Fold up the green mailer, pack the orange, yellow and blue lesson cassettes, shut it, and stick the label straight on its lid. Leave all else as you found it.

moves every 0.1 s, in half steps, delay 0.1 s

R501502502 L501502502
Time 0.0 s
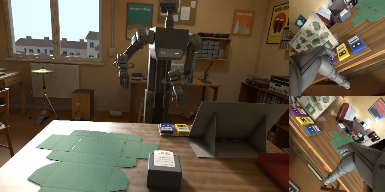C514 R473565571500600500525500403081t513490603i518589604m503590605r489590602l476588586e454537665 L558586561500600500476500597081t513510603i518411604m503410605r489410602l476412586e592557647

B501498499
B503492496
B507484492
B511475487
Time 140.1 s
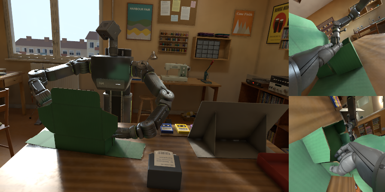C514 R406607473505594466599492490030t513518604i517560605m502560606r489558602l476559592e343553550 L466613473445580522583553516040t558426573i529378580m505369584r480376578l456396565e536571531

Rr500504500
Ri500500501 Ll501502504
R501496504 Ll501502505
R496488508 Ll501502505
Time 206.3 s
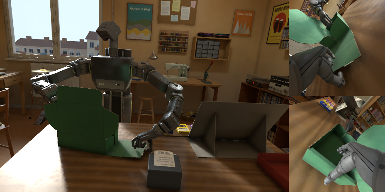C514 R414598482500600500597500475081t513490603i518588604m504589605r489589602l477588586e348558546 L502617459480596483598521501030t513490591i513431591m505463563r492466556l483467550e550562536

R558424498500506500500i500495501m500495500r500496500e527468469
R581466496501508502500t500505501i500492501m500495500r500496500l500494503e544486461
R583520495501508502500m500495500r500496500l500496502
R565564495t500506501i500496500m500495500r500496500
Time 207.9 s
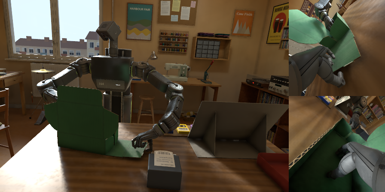C514 R430616480500600500596500471060t513502605i518574605m504575605r489577602l477578591e360566541 L502617460480596483598521501030t513490591i513431591m505463563r492466556l483467550e550562536

Rt500510500i500496500m500498500
Rt501512500i500495500m500497500
hold
R502508503500502500500t500507500i500498500m500498500
R502510503t500504500i500499500 L500500500503502510500
R502512506t500502500i500500501m500500501 L496498498506504523500
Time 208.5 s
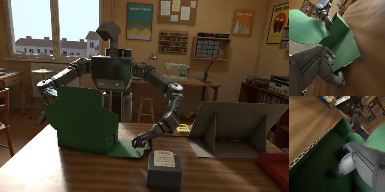C514 R430616480500600500595500470056t512505605i518573605m503574605r489577602l477578591e360566541 L502617460480596483598521501030t513490591i513431591m505463563r492466556l483467550e550562536

Rt501501500i500501500 L492496499509504533500
Rm500501500 L487496502510502537500
Rt501500500m500501500 L485494506510500537500
Ri500502500 L483492507510500537500
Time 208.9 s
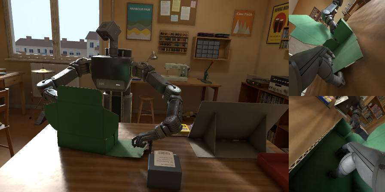C514 R430616480500600500595500470056t512505604i517573605m503574605r489577602l477578591e360567541 L500616459462592488593538500030t513490591i513431591m505463563r492466556l483467550e545566534

L483488507508500536500
Rt501499500 L483484507508500531500
L487480507505500524500
L490474507504500517500
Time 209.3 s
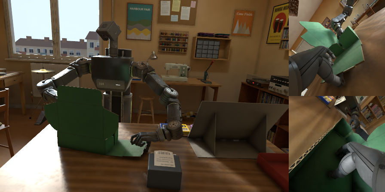C514 R430616481500600500595500470056t512505604i517573605m503574605r489577602l477578591e359567541 L497614460445583492583555503030t513490591i513431591m505463563r492466556l483467550e541569533

L490468507
L486462508e508484497
L481460508
L479460508
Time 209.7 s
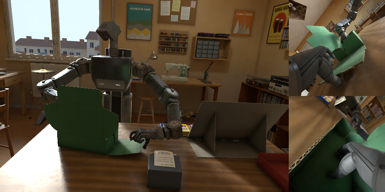C514 R430616481500600500595500470056t511505604i517573605m503574605r489577602l477578591e359567542 L494608461441580494580559503030t513490591i513431591m505463563r492466556l483467550e544567534

L477462509
L479466508
L485474506
hold
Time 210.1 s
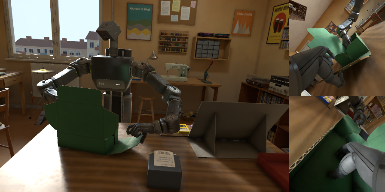C514 R430616481500600500595500470056t511505604i517573605m503574605r489577602l477578591e360567542 L491603462441580494580559503030t513490591i513431591m505463563r492466556l483467550e546566535

hold
hold
hold
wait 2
L500502503
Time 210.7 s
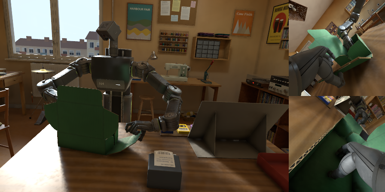C514 R430616481500600500595500470056t511505604i517573605m503574605r489577602l477578591e360567542 L490601462441580494580560504030t513490591i513431591m505463563r492466556l483467550e547565535

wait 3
L489476505500498500500
L477452509
L459436515499498491500
L444436518496498483500
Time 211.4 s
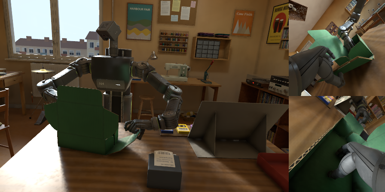C514 R430616481500600500595500470056t511505604i517573605m503574605r489577602l477578591e359567542 L487596463441580493580559504030t513490591i513431591m505463563r492466556l483467550e549563536

L427444522493500476500e504456485
L419454524492500471500
L413468526492500469500
L413484526492500469500
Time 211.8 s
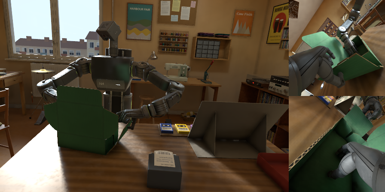C514 R430616481500600500595500470056t511505604i517573605m503574605r489577602l477578591e360567542 L475588466453588490588547502030t513490591i513431591m505463563r492466556l483467550e551556535

L413502526492500469500
L416516523491500470500
L422534521491500470500t501499500e451476459
L432548519493500473500r500501500
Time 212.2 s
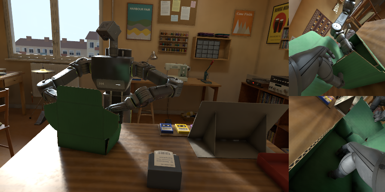C514 R430616481500600500595500470056t511505604i517573605m503574605r489577602l477578591e360567541 L463586469468594486595532501031t512491591i513431591m505463563r492465555l483467550e548552531

L449546514t502497500r500502500
L467540509500500493500t504494499r500503499
L496518501t506491499r500504497
L521492492t507488498
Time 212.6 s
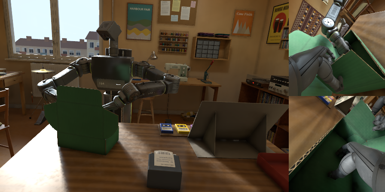C514 R431616481500600499595500470057t510504604i517573605m503574605r489577602l477578591e360567541 L455589472483597482598517499038t508498591i513431591m505463563r491463559l483467550e542547526

L551466486504498509500t508487498r501505495
L570448482t508487496
L585438481t505489495
L590442482r500500499
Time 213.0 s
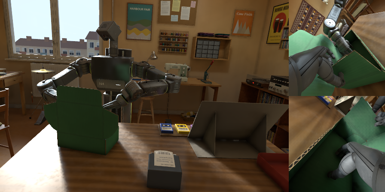C514 R430616481500600500595500470057t511504604i518574605m503575605r489577602l477578591e360567542 L462584469482597483598518499026t516486590i513431591m505463563r492468555l483467550e547546529

L568462486t500499499e513482508
Lt499501500r500499500e499490498
Lt497506502r500499501
Lt497507502
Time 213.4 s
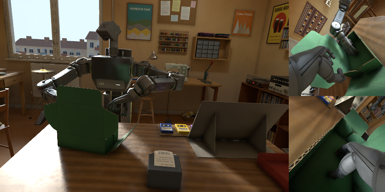C514 R430616481500600500595500470057t511504604i517574605m503575605r489577602l477578591e359567542 L472578467480597483598520500023t516483588i513431591m505463563r492468554l483467550e550544531

hold
hold
hold
hold
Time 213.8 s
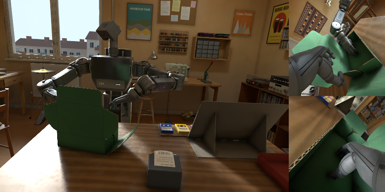C514 R430616481500600500595500470057t511504604i517574605m503575605r489577602l477578591e360566542 L472578467480597483598520500029t513489590i513431591m505463563r492467555l483467550e550544531

L504502499
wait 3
Li500500501
Lt500502503i500498504m500500503r500500501
Lt502507509i501491511m499499517r500502510l500501503
Lt500514513i502484512m498482535r498489534l500500521
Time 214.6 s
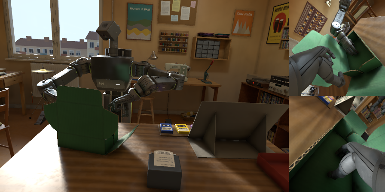C514 R430616481500600500595500470057t511504604i517574605m503575605r489577602l477578591e360566542 L472578467480597483598520500031t513490592i513430594m505463564r492467556l483467550e550544531

Lt498517510i503483508m498454538r497466545l497481538
Lt499513504i504490503m499455525r497445535l494451534
Lt499508500m500468508r499458515l493447515
Li502500500m500483500l497466499
